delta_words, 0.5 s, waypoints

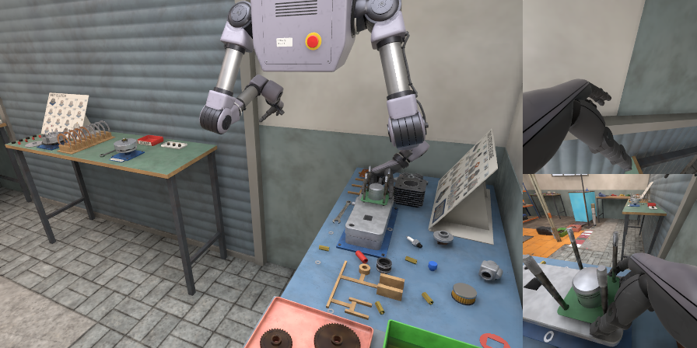R 400 621 1125, -26 83 -50, -85 5 52, 58, tips 16 -3 125, 25 95 126, 5 45 63, -12 43 56, -28 40 51. L 13 422 1571, -48 74 47, -63 8 -78, 96, tips 15 12 123, 26 -105 124, 5 -106 125, -16 -106 122, -40 -102 103. Base. Camera 707, -2 42 91, 100 6 0

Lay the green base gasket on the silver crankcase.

R right 0 tipaway 0 open 1t500499500i500501500r500500500l500500500 L right 0 B500500500
